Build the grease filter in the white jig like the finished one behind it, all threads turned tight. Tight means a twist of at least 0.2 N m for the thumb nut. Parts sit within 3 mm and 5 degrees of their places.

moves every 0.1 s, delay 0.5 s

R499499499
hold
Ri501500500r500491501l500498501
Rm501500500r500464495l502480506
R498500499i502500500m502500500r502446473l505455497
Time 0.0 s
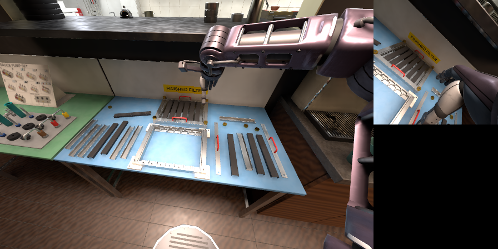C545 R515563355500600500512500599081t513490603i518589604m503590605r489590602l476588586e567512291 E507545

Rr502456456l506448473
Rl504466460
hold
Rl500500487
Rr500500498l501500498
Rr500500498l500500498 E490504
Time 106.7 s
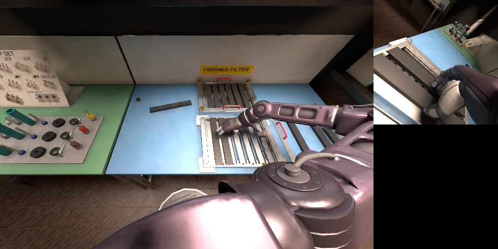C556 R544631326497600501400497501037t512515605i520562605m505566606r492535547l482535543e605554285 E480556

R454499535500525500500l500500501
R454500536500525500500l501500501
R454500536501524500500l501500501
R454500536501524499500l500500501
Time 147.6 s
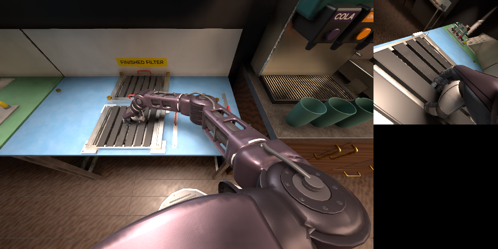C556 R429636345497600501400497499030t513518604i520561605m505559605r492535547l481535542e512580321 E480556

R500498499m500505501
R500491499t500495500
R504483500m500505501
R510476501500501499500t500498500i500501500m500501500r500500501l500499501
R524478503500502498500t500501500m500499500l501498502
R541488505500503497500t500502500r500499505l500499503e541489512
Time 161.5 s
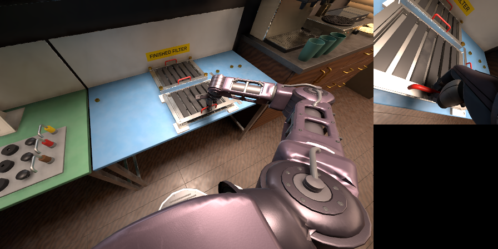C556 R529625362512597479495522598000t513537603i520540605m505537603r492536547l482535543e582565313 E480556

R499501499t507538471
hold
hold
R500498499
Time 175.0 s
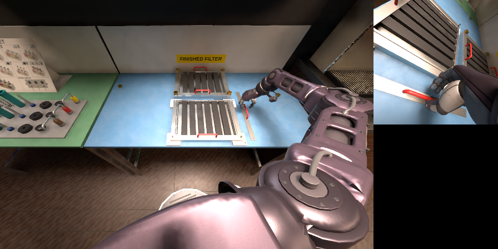C556 R582630370526597500408525530021t512522605i520556605m505556605r492534555l482533550e594562302 E480556

R502511499
R501507499
hold
hold
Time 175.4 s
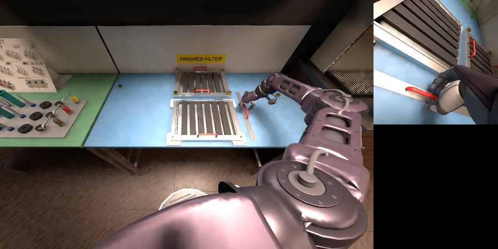C556 R583634370526597500408525530021t512522605i520556605m505556605r492534555l482533550e593564303 E480556

hold
Rt500507500i500494500m500495500
hold
Rt500507500i500494500m500495500
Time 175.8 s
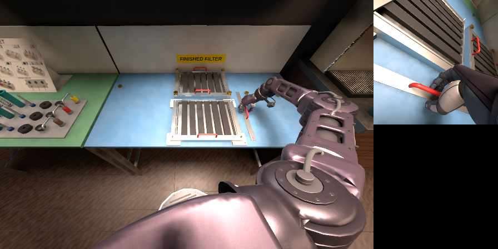C556 R584638370526597500408525530021t512522605i520556605m505556605r492534555l482533550e591566304 E480556

Rt500507500i500494500m500495500
Rt500506500i500494500m500495500
Rt500506500i500494500m500495500
Rt500505499i500494499m500494499
Rt500503499i500497499m500496499
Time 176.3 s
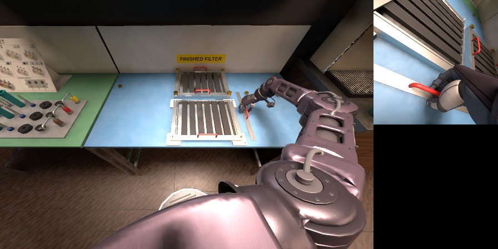C556 R584638370526597500408525530011t512528605i520551606m505552605r492534555l482533550e591566304 E480556

Rt501513495i498494497m500496497r500500499l500500499
Rt504526487i496489495m499491494r500500497l500500498
Rt506537476i495483491m499485490l501500498
Rt505531481i496485492m499487492l501501498
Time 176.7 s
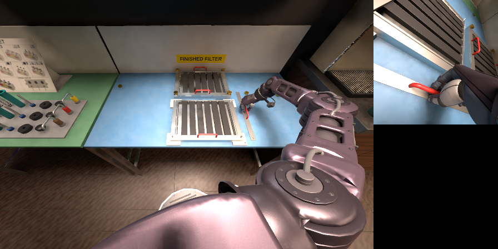C556 R584638370526597501408525530000t512534605i520545606m505546606r492534555l482533550e591566304 E480556

Rt505526485i498485493m500489494r500500498l501501498
Rt505525485r500500498
R499494499r500500498l500500498
R499486499i497485492r500500498l500500498
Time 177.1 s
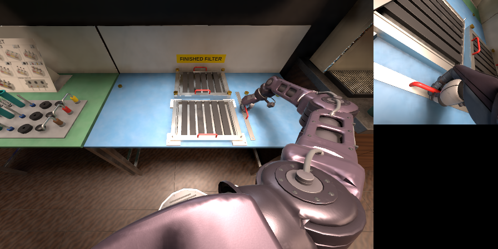C556 R584638370526597500408525530000t512539603i518543605m505543604r492534554l482533549e591566304 E480556

R499476499i497484492r500500498
R500467499r500500498l500500498
R499462499t506528481i496484492m500487492r500501498
R499464499t506531477i495482490m500485490l500501498
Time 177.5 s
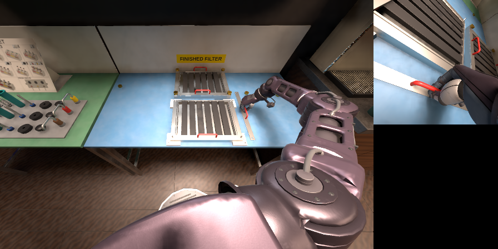C556 R584638370526597500408525530000t512542603i519544605m504542604r492534551l483534547e591566304 E480556

R499473499t507533475i494481489m499484489
R499486499t506532476r499501499
R499495499
hold
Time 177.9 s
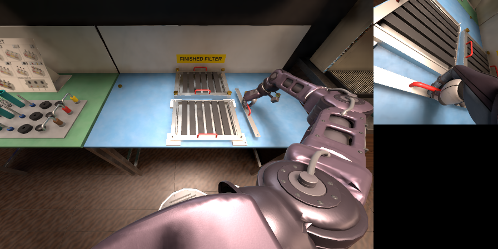C556 R584628370526597501408525530000t512542602i520542605m504542604r492534549l482534544e593562302 E480556

Rt506531477r500501499
B500501500
Ri494482490 B503509500
B507520500
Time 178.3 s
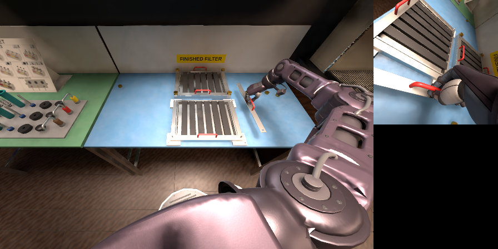C556 R584620370526597501408525530000t513543602i520542604m505542603r492535547l482535543e595559301 E480556

B509526500
B507522500
hold
hold
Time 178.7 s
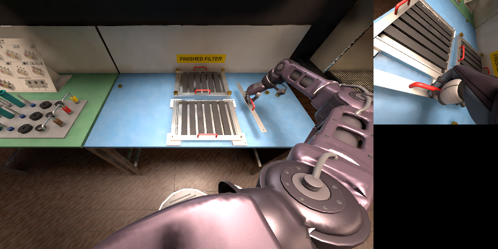C556 R584620370526597500408525530000t513543602i520542604m505542603r491536547l482535543e595559301 E480556

hold
hold
hold
hold
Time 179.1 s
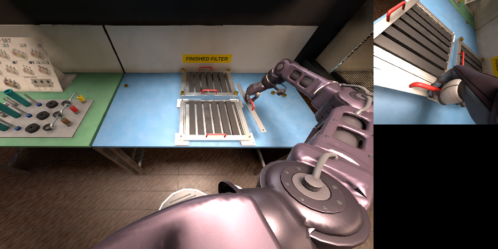C556 R585619370527596501408525530000t513543602i520541604m505542603r491536547l482535543e598559300 E480556

hold
hold
R493499501500506500500
R486498503501512500500
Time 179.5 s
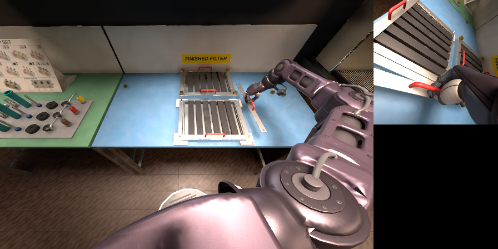C556 R584620370526597500408525530000t513543602i520541604m505542603r491536547l482535543e595559301 E480556

R479498506501518500500
R475498507501522501500
R472499508501525501500
R472499508501526501500
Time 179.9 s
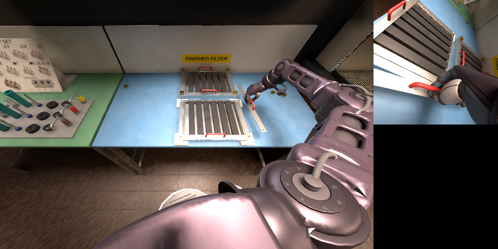C556 R584620370526597500408525531000t513543602i520541604m505542603r491536547l482535543e595559301 E480556

R471499508501527501500
R470499509501527501500
R471498509502527500500m498483488
R471498508501527500500
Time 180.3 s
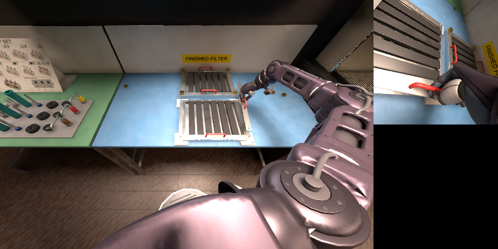C556 R576620373525597494419524554000t513543602i520541604m505542603r491536547l482535543e595559301 E480556

R472499508501527501500
R471499508501527501500
R472499508502527501500e483502516
R471499508502527500500
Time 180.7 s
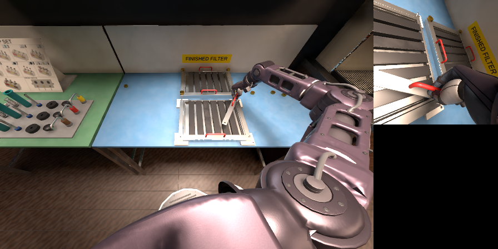C556 R565620376521597487444523580000t513543602i520541604m505542603r491536547l482535543e593559303 E480556

R472498508501527500500
R472499508501527501500
R472499508501527501500e472503519
R473500507501526500500e471499518
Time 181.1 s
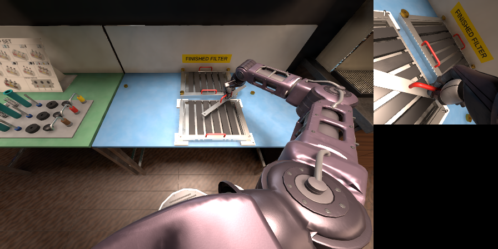C556 R553621380514597481478522595000t513543602i520541604m505542603r491536547l482535543e588561308 E480556

R477506505501521500500e473497516
R483512504501515500500t505530478e478498512
R491510501501508500500e488500506
R497502500501503500500e496500502
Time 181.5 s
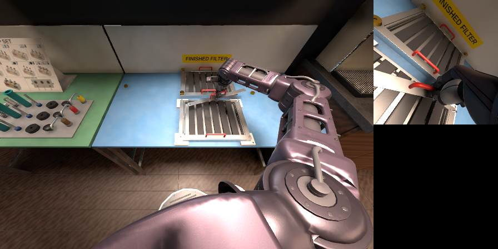C556 R542621383505598479515520597000t513543602i520541604m505542603r491536547l482535543e579563315 E480556

Re500500500
hold
hold
R499500499501500500500
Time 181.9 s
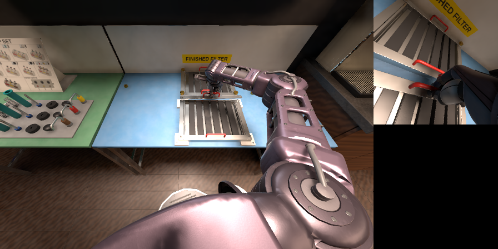C556 R534625386500598479540520590000t513543602i520541604m505542603r491536547l482535543e568562322 E480556

hold
R500500498501500500500
R500500498502499500500
R500501498
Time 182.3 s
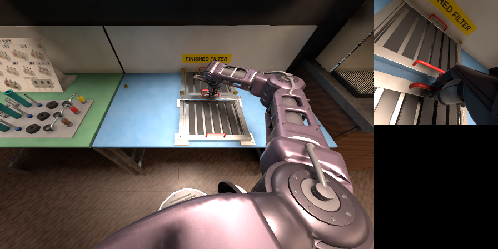C556 R533625386499598479541519589000t513543602i520541604m505542603r491536547l482535543e567563322 E480556

hold
R499500498502500500500
R499500498
hold
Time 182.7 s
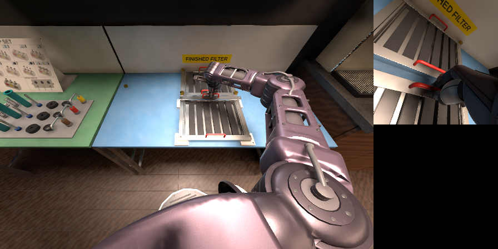C556 R533626386499598480541518589000t513543602i520541604m505542603r491536547l482535543e567563322 E480556

hold
hold
R499499499501500500500
R499500499
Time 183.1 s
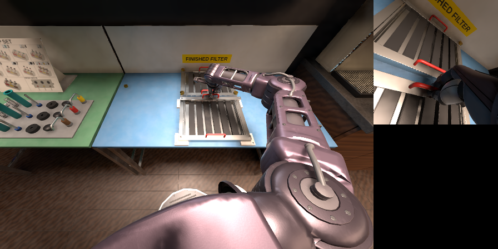C556 R533627385499598483540516590000t513543602i520541604m505542603r491536547l482535543e568563322 E480556

R500500499502500500500
R500500499
R499502499
R499504499
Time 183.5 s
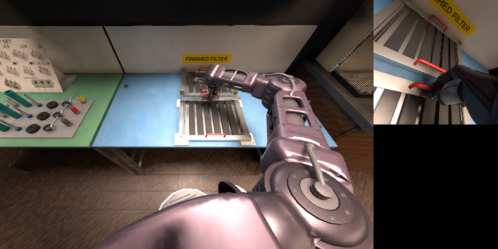C556 R533627385499599483540516590000t513543602i520541604m505542603r491536547l482535543e568564321 E480556

R499505499
R500505499
R500506499
R500507499m498483487
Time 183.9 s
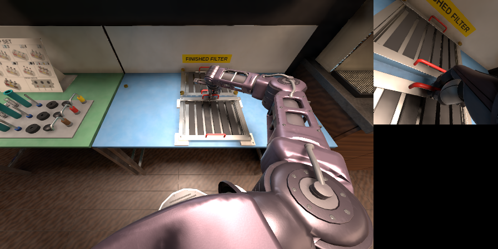C556 R534628386499599485540514590000t513543602i520541604m505542603r491536547l482535543e569564321 E480556

R500506498m499485489
Rm499485490
R500503499i495484491
hold
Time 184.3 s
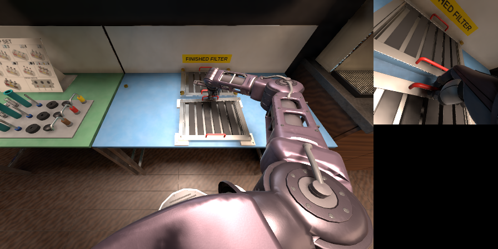C556 R533631386499599485540514590000t513543602i520541604m505542603r491536547l482535543e568565321 E480556

hold
R500499499500500500500
R500494499
R500489499
R500484499i495483490
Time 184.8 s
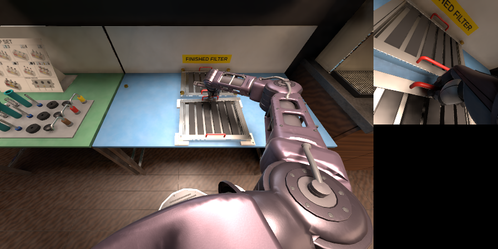C556 R533632386500599485540514591000t512544601i519540604m504542603r492536547l482535543e568566322 E480556

R500481498
R501481498
R499487499t505529479i495484491
hold
R499498499
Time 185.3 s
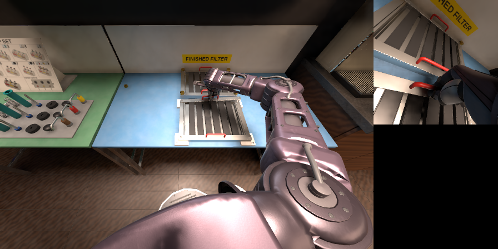C556 R533630386500599485540514591000t512544601i519541604m504542603r492536547l482535543e568565321 E480556

hold
hold
R500500499500501500500
R499502499500501501500
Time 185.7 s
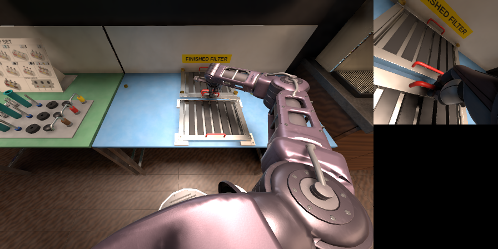C556 R533624386500599485540514591000t512544601i520540604m504542603r491536547l482535543e569563321 E480556

R499503498
R500503498500500501500e501499500
R500503498t505528480e500498501
R500503499500500501500
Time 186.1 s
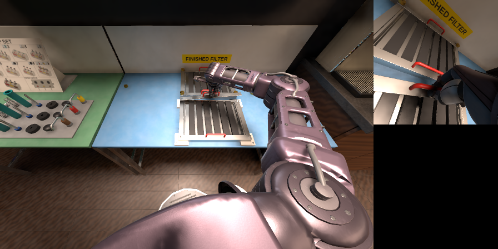C556 R533624386500599485540514591000t512544601i520540604m504542603r491536547l482535543e569563321 E480556

R499503499
R500503498
hold
hold
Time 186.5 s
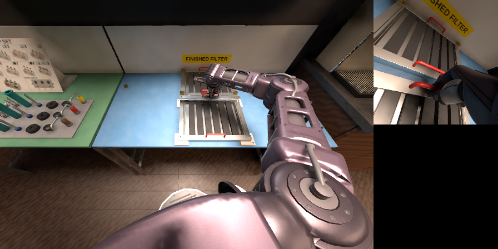C556 R533626386498599485541515590000t512544601i520540604m504542603r491536547l482535543e569563321 E480556

hold
R499498499501501500500
hold
hold
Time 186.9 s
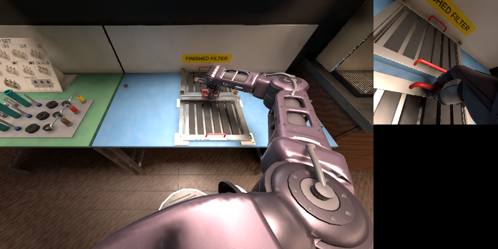C556 R533628385497599484541515590000t512544601i520540604m504542603r491536547l482535543e569563321 E480556

R499499499501501499500
hold
R500498499500501499500
R500498499500501499500
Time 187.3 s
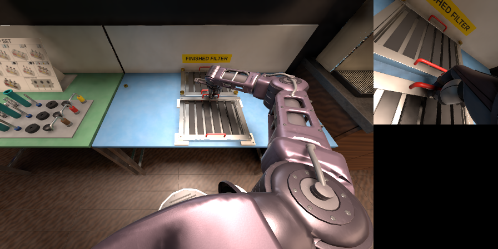C556 R534628385497599485541515590000t512544601i520540604m504542603r491536547l482535543e569563321 E480556

R499498499501501499500
hold
R499498498
hold
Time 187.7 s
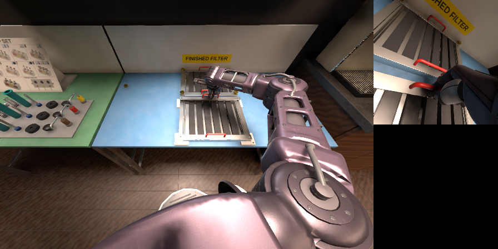C556 R533628386498599486542514590000t512544601i520540604m504542603r491536547l482535543e569564321 E480556

hold
hold
hold
R500499499
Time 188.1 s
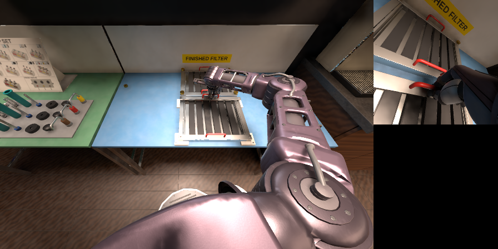C556 R533628386499599486543513589000t512544601i520540604m504542603r491536547l482535543e569564321 E480556

hold
R500500499500499500500t504527481m499485490
R500502499
R500504499
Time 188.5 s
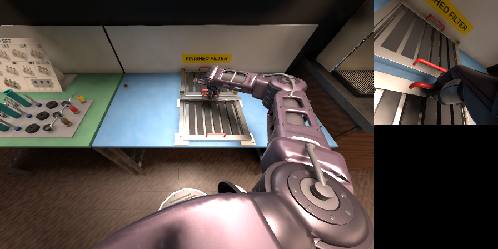C556 R533628386499599486543513589000t512544601i520540604m504542603r491536547l482535543e569564321 E480556

R499505498
R499506498
R499507499
R499506499
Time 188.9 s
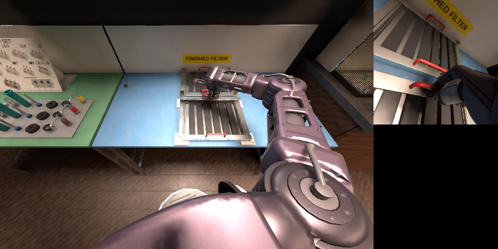C556 R534628386499599486543513589000t512544601i520540604m504542603r491536547l482535543e569564321 E480556

R500503499
hold
hold
R499500499t502521487i496488494m499488493
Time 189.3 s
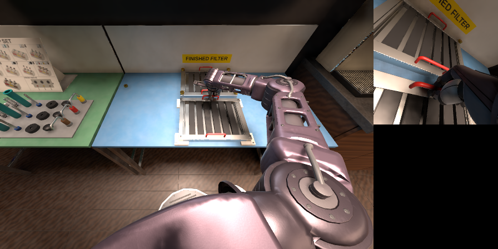C556 R534631385499599486543513590000t513544601i520540604m505542603r491536547l482535543e568565321 E480556

Rt500508496i499496498m500496498
Rt500499500i500501500m500501500
Rt500497500i500503500m500503500
Rt500495500i501505500m500505500
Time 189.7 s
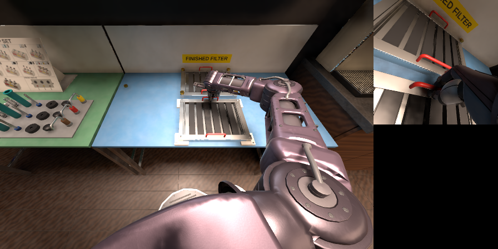C556 R534633386499599486543513590000t513544601i520540604m505542603r491536547l482535543e568566321 E480556

Rt500481502i500516501m500514501r500499503l500500502
Rt500480503i501515501l500499502
R500499499t500481503r500498506l501498505
Rt500491501i500510501m500504501r500499503l500499503
Ri499509502
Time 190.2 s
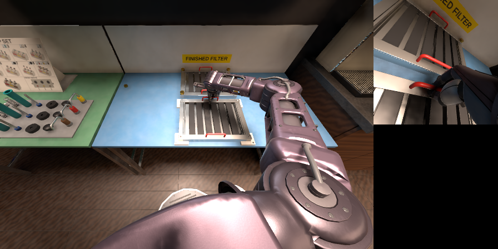C556 R534633386499599486543513590000t513543601i520542604m505544603r491536547l482535543e568566322 E480556

R500501499t500498500i498509501r500500502l500500501
Rl500500501
Rt500499500i499507501
Ri500506501r500500502l500500501
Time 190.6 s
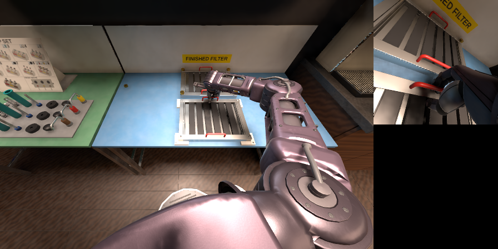C556 R534633386499599486543513590020t513524604i521554604m505557605r492534551l482533546e568566322 E480556

Ri501506502l501500501
Rl501500501
R501501499l500500501
R500496500l500500501
R500491501i501505501
R500485501i501499500
R500481500i500495499
R499477498
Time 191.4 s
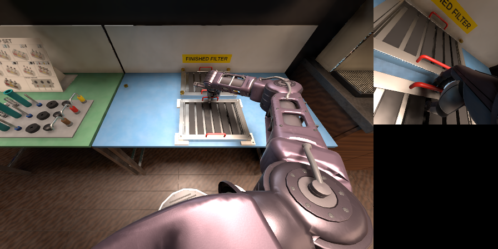C556 R534632386498599487542513590025t513521604i519559605m505558605r492534555l482533549e568566322 E480556

R499476497e505484500
R500483497
Ri500499500
hold
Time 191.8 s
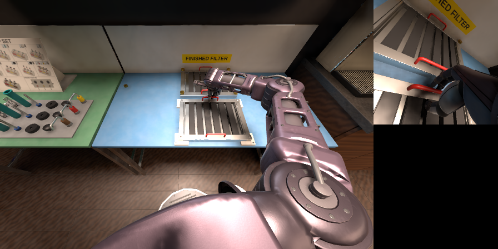C556 R534630386499599486543513590028t513520604i520564606m505558605r492534555l482533550e568565321 E480556

R499499499
hold
B500499500
B498495500
